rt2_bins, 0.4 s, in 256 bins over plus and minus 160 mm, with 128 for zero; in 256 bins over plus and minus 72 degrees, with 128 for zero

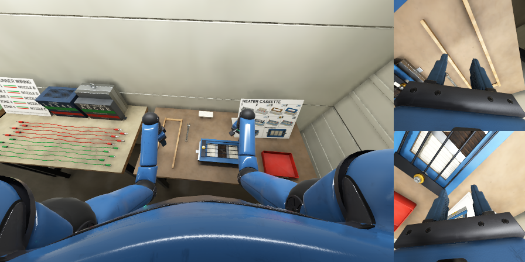R 518 -302 127, 0 0 -100, 71 71 0, 47. L 495 190 168, 0 0 -100, 76 65 0, 47. Base. Camera 99 -5 897, 53 -4 -85, -7 -100 0

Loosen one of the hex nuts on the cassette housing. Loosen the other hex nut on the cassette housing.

0 107 119 129 128 128 52 179 124 70 120 128 128 45 180 128 128 128
